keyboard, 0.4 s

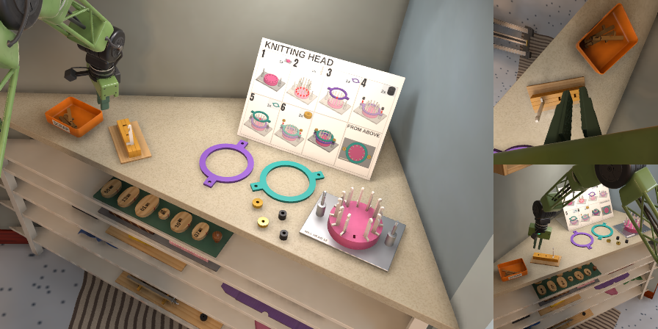R -361 880 1117, -16 97 16, -50 -22 84, 14. Camera 1004, 4 70 72, 100 -5 0

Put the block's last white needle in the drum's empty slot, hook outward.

> d68 s46 k8 e7 l7
